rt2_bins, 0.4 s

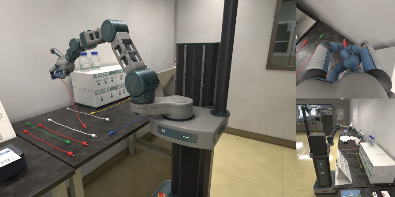R 194 -737 1062, 17 -69 -71, -96 4 -27, 0, tips 0 -21 158, 13 0 153, 0 -8 143, 23 0 98. Base. Camera 813 342 1250, -79 -54 -29, -56 83 -2

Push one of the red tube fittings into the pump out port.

0 128 185 177 128 128 131 255 128 128 128 128 128 128 128 128 128 128 128 128 128 128 128
